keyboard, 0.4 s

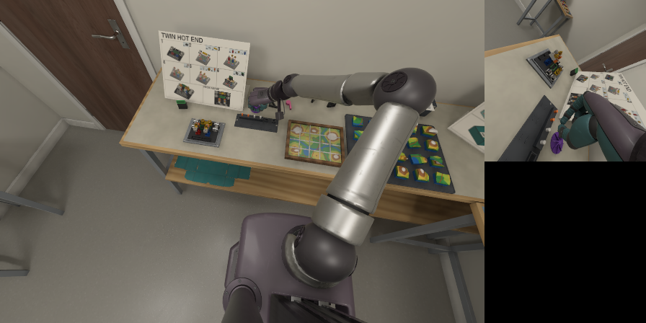R 62 688 625, 0 95 31, -99 -6 16, 0, tips 16 39 122, 17 54 123, 6 44 73, -10 40 65, -21 39 58. Base. Camera 791, 0 88 47, 100 0 0

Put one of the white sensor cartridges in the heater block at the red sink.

> a1 f34 w16 z7
